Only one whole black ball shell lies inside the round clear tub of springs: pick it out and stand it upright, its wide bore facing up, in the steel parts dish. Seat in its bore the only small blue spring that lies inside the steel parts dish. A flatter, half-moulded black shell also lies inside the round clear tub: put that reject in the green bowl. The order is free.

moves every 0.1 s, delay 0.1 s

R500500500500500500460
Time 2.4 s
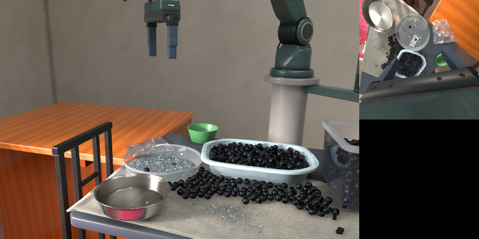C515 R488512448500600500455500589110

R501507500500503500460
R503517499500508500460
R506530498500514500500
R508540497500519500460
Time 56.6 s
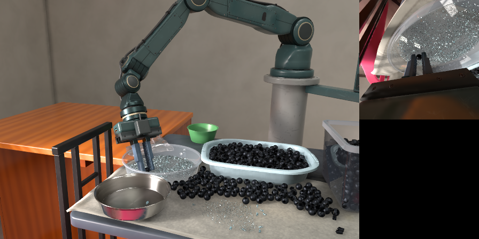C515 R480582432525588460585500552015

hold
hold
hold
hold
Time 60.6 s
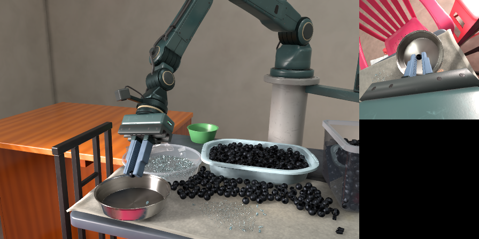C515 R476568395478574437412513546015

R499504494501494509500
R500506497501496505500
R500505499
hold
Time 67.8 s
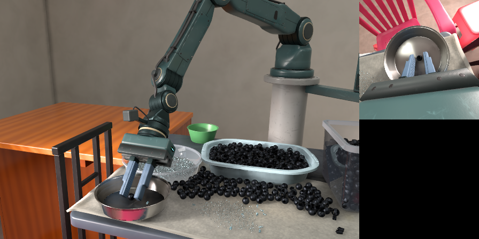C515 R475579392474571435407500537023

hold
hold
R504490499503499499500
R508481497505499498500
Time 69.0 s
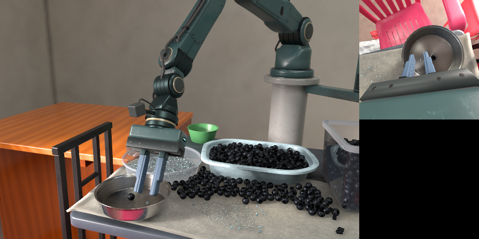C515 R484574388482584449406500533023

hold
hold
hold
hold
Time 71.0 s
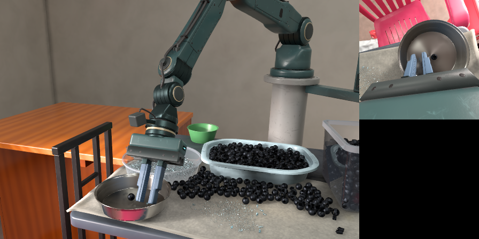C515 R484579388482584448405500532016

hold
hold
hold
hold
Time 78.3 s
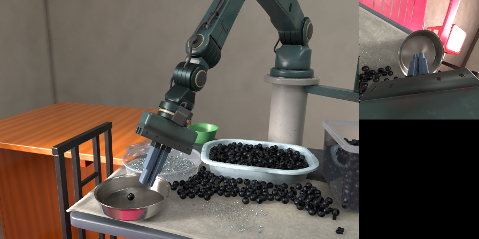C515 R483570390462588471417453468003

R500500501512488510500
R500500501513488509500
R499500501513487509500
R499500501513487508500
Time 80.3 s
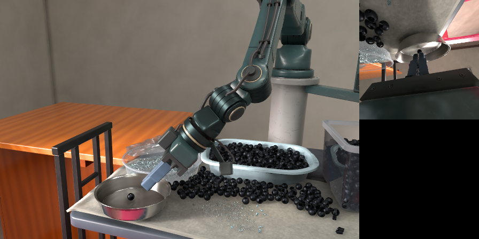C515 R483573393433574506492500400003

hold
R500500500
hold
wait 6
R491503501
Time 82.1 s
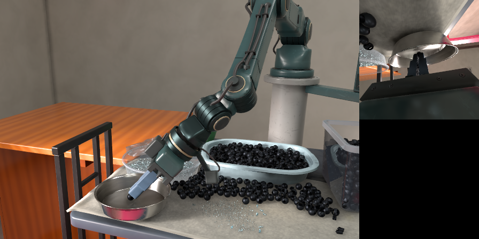C515 R477577393433574505492500400003

hold
hold
R500500500500500500511
hold
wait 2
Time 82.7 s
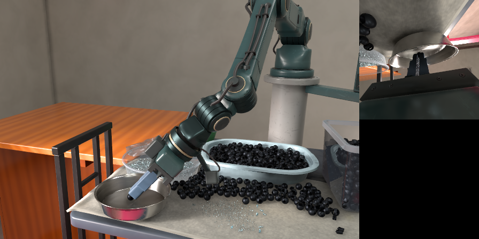C515 R477577393433574505492500400014

hold
hold
hold
hold
R502488499500500500516
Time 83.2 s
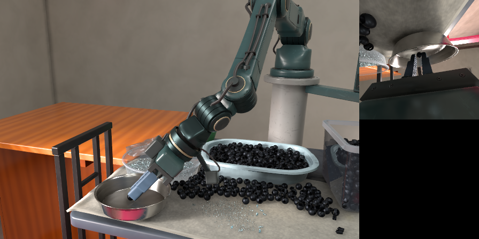C515 R477577393433574505492500400014

R505476499
R509469499
R511471500
R511475499
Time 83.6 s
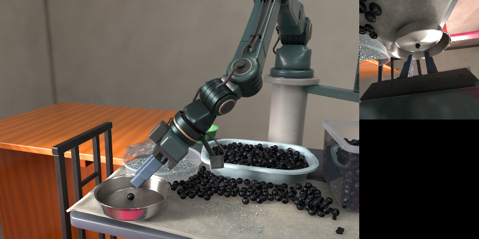C515 R479568393433574505492500400030

R508483499
R504492500
R501497500
hold
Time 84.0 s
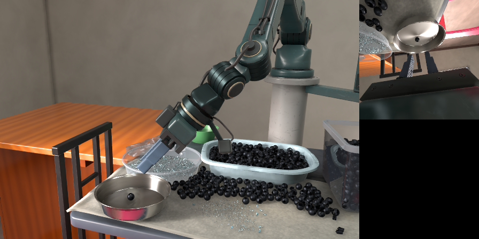C515 R482562393433574505492500400030

hold
hold
hold
hold
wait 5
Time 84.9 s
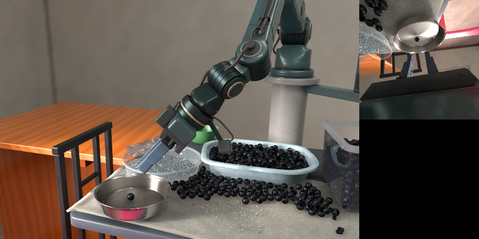C515 R482562393433574505492500400030

hold
hold
hold
hold
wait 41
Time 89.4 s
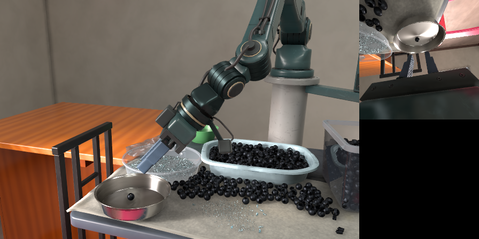C515 R482562393433574505492500400030

hold
hold
hold
hold
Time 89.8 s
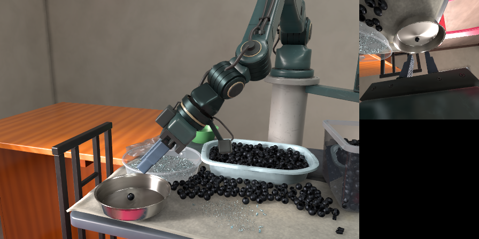C515 R482562393433574505492500400030

hold
hold
hold
hold
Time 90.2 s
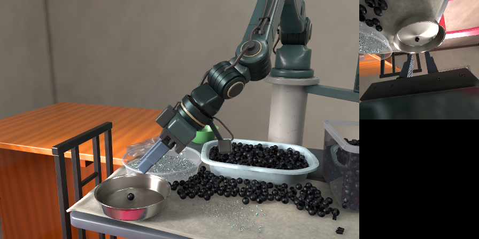C515 R482562393433574505492500400030

done
